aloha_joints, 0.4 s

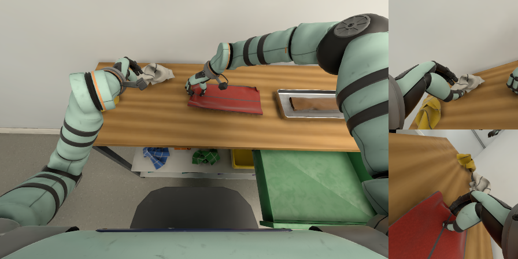R joints 99 31 -114 68 -34 35 106, 557 -9 865, 0 0 -100, 15 99 0, 27, tips 12 19 104, 18 60 105, 4 59 105. L joints 30 29 -16 135 149 113 -156, 495 169 1013, 43 -27 -86, -88 -33 -34, 22, tips 13 -22 104, 18 -56 105, 4 -57 105. Torso joints 249. Base. Head 0 55. Camera 125 1 1356, 47 0 -88, 0 -100 0
[0.530, 0.508, -0.280, 2.360, 2.598, 1.969, -2.715, 0.27, 0.013, -0.022, 0.104, 0.018, -0.056, 0.105, 0.004, -0.057, 0.105, 1.728, 0.545, -1.996, 1.191, -0.594, 0.605, 1.852, 0.34, 0.012, 0.019, 0.104, 0.018, 0.060, 0.105, 0.004, 0.059, 0.105, 0.249, 0.000, 0.000, 0.000, -0.002, 0.959]

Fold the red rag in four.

[0.532, 0.507, -0.280, 2.356, 2.599, 1.966, -2.715, 0.28, 0.013, -0.022, 0.104, 0.018, -0.056, 0.105, 0.004, -0.057, 0.105, 1.730, 0.522, -2.022, 1.170, -0.603, 0.611, 1.865, 0.34, 0.013, 0.019, 0.104, 0.018, 0.059, 0.105, 0.004, 0.059, 0.105, 0.249, 0.000, 0.000, 0.000, -0.002, 0.959]
